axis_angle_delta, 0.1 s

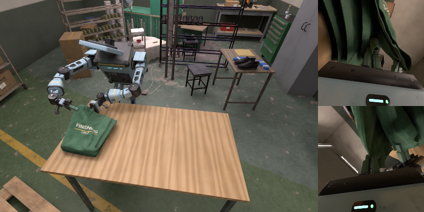R 720 -102 186, 20 96 -22, -46 -11 -88, 4. L 679 -53 84, 98 -13 -17, 16 -9 98, 3. Base. Camera 1582 641 1045, -75 -10 -65, -14 99 1

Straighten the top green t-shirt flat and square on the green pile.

right position: 0.0 0.0 0.0; gripper: 0.6
left position: 0.0 -0.8 -0.1; rotation: -0.87 0.03 0.50 1.0; gripper: 0.4
base: 0.0 0.0 0.0
